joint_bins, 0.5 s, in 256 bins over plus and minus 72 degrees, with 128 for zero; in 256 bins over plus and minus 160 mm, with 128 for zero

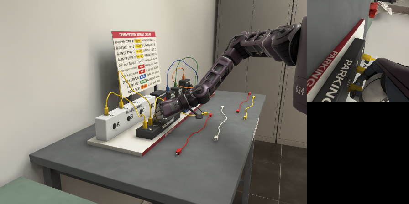R joints 45 91 -91 111 -43 -30 63, 433 -440 62, 60 -59 -54, 71 70 2, 0, tips 11 31 103, 13 50 106, 6 37 53, -9 36 47, -18 35 43. Torso joints 672. Base. Camera 512 549 396, -6 -96 -26, -100 7 -1

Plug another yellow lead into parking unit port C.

128 129 129 131 130 126 125 0 124 108 139 123 150 142 128 128 128 128 128 128 128 128 128 128 128 128 128
